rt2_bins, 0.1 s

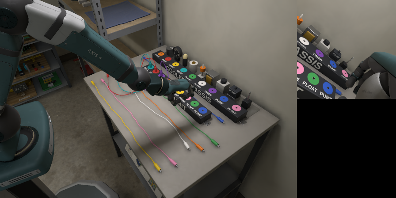R 654 -53 973, 28 -8 -96, 96 -5 28, 10, tips 18 29 107, 17 65 108, 6 43 75. Base. Camera 349 -540 1537, 23 69 -69, 92 -38 -8

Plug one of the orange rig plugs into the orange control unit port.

0 127 115 125 117 132 133 227 128 128 128 128 128 128 128 128 128 128 128 128
